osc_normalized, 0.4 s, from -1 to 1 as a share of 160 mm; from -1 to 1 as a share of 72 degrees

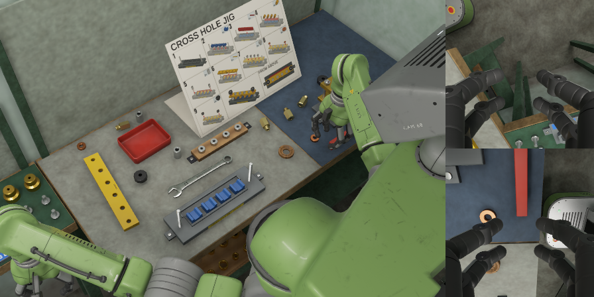R 432 -342 66, 0 5 -100, -100 0 0, 36, tips 18 -26 146, 18 26 146, -18 25 146, -18 -25 146. L 476 486 134, 0 0 -100, 40 92 0, 35, tips 18 26 147, 18 -25 146, -18 -26 146, -18 25 146. Base. Camera -101 474 1210, 48 -38 -79, -62 -79 1

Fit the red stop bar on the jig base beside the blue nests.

[-0.022, -0.137, -0.044, -0.022, 0.003, 0.000, 0.43, 0.000, 0.000, 0.000, 0.000, 0.000, 0.000, 0.000, 0.000, 0.000, 0.000, 0.000, 0.000, 0.000, -0.002, 0.001, 0.000, 0.000, 0.000, 0.44, 0.000, 0.000, 0.000, 0.000, 0.000, 0.000, 0.000, 0.000, 0.000, 0.000, 0.000, 0.000, 0.000, 0.000, 0.000]
